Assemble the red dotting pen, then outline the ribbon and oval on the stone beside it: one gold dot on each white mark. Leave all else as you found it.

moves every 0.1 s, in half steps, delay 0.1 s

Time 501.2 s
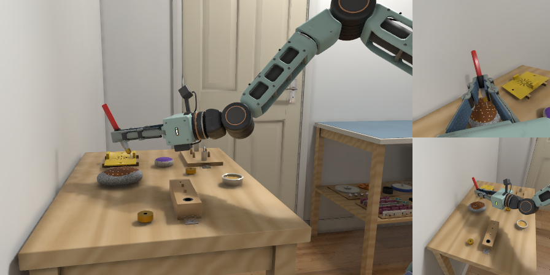C510 R446535445403514520520500598014e578467447

hold
hold
hold
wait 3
R500506494
R503512488
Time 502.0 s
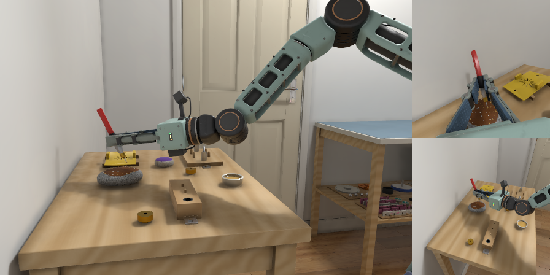C510 R445536445403514520520500598014e577468447

R502514490
R501512498
R500508500
hold
R500498500
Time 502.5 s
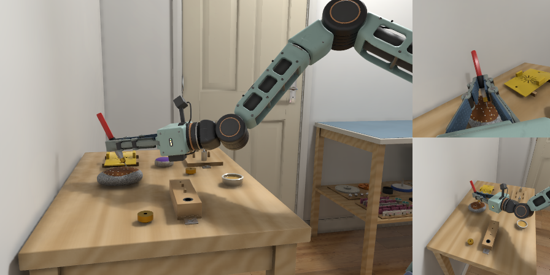C510 R445538444403514520520500598014e576469447

R502492501
R508492501
R514498502
R512506503
R504510501
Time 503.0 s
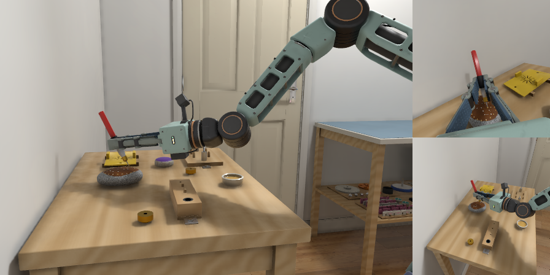C510 R447538444403514520520500598014e577468447

hold
hold
R500496500
R502492501
R508494501e506488496
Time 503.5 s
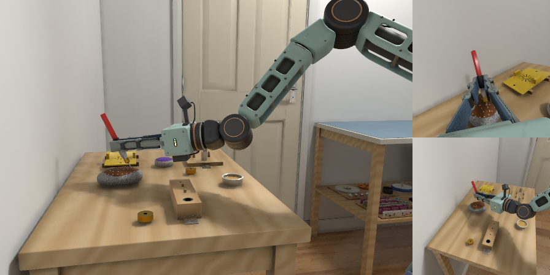C510 R448539444403514520520500598014e577468447

R514500502
R511506500
R504510501
hold
hold
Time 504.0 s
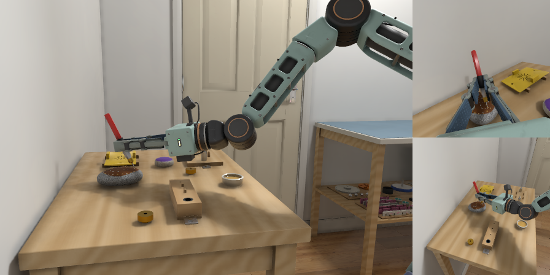C510 R450539444403514520520500598014e578467447

R500496500
R503488499
R520470499
R541458499499500497500
R569458500499502493500
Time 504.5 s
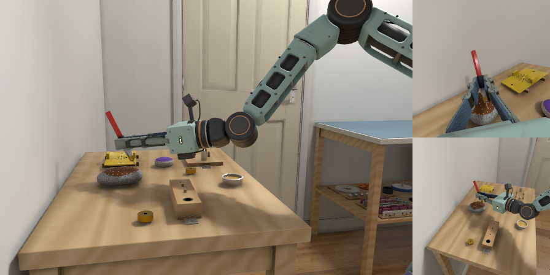C510 R451536444403514520520500598014e580464447

R590468497498504488500
R602482493497506486500
R606496493495506485500
R608504494496506483500
R606506493496506483500
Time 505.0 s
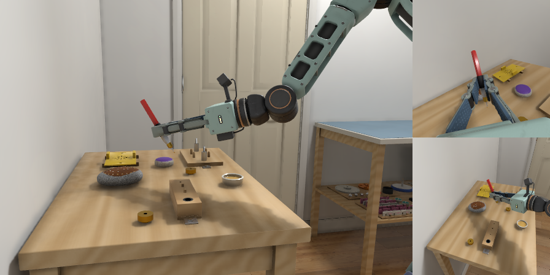C510 R479530443406526522523500597014e601442439

R607514491495508485500
R600526493497506486500
R579552495497504490500
R556570499
R530568499
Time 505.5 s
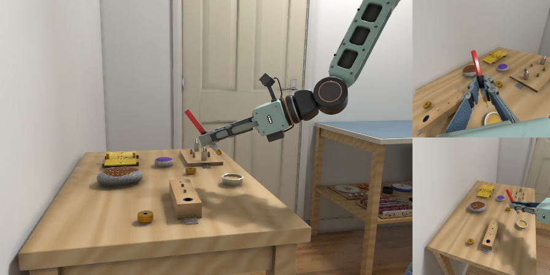C510 R502536441411537525527500596014e610435434

R512550498
R503526499501500498500
R498504499
R497478501
R493456501
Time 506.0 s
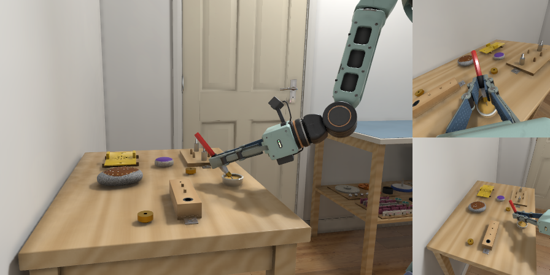C510 R506546441411538526528500596014e605440440

R470434501499500502500
R444426501500500504500
R416446501501496507500
R397472500504494512500
R389490503505494515500
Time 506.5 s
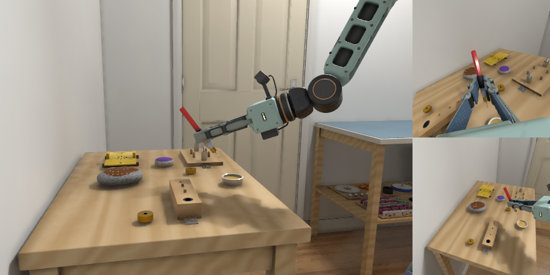C510 R492531441409534525526500597014e605438435

R386496500504494517500
R388498500504494517500
R388500500504494517500
R389512498504494517500e425576520
R397526500504494512500
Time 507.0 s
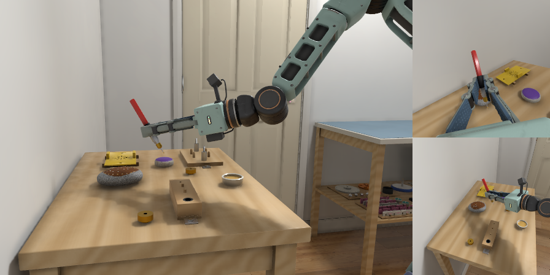C510 R464529441405521521522500598014e590451443

R421534498503496508500
R451532500500498504500
R480520501
hold
R500502500
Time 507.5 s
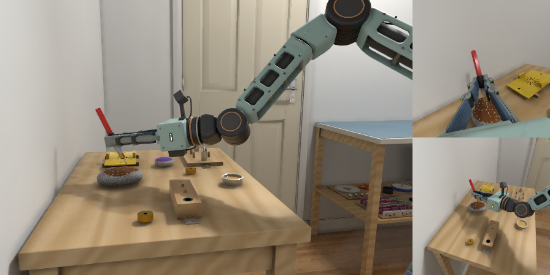C510 R446536441403514519519500598014e577467445

hold
hold
hold
hold
R513506499
R525512497
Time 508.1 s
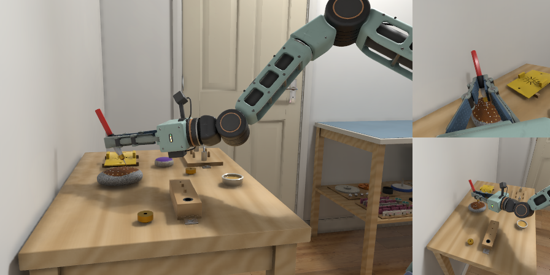C510 R446536441403514519519500598014e577467445

R518514499
R504514500
R500510500
R500502500
R500496500
